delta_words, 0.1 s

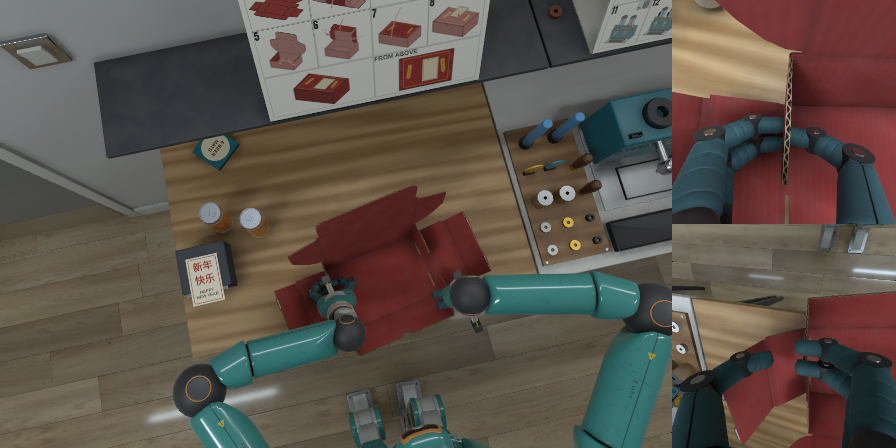R 284 1081 42, 19 98 7, -91 20 -35, 20, tips 0 -19 130, 12 18 131, -12 18 131. L -21 1165 64, -18 86 48, 93 0 36, 0, tips 0 8 129, 12 -7 129, -12 -6 132. Base. Camera 1193, 0 98 18, 100 0 0

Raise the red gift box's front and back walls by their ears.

R down 1t500500500i500500500m500501500 L down 6 near 2 tipnear 1t500484487i500515493m500516488
